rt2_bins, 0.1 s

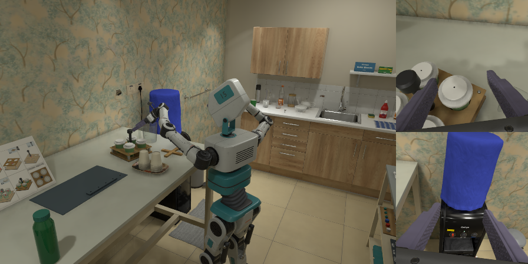R 599 -394 1331, 90 16 -40, 17 -98 0, 74. L 742 249 1236, 59 55 -59, 69 -73 0, 86. Base. Camera -993 1274 1920, 68 -65 -34, -69 -73 2

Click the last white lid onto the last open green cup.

0 128 128 128 128 128 128 107 120 114 137 128 128 128 55 128 128 128
